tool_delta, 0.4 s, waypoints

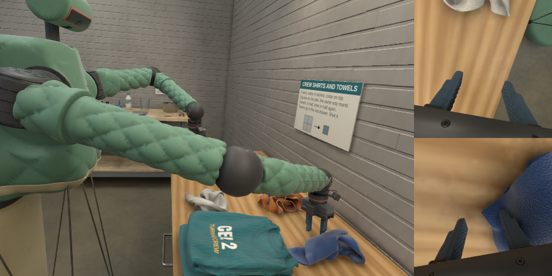R 456 555 842, 6 99 -11, 48 -12 -87, 50. L -44 385 1214, 0 100 0, -99 0 -15, 60. Base. Camera 1387, 2 24 97, 100 -7 0

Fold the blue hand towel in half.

R500498514500500500500 L499501500500500501500 B500500500
